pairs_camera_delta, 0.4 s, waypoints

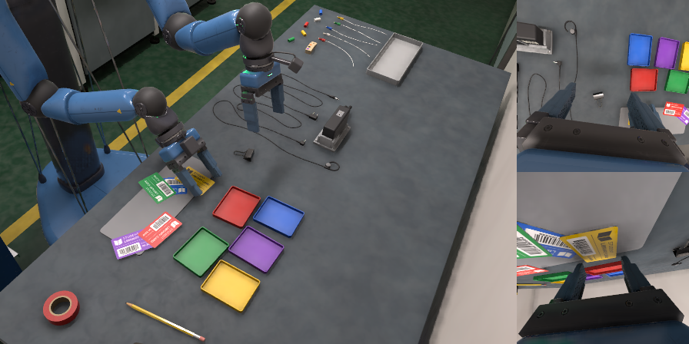R -126 23 1077, 54 80 27, 57 -58 58, 65. L 18 -131 1063, 12 83 54, -58 50 -64, 94. Camera 851, 7 -66 -74

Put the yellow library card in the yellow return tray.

R: position x=+0 y=+5 z=+5 grip=-5 | L: position x=+0 y=+0 z=+0
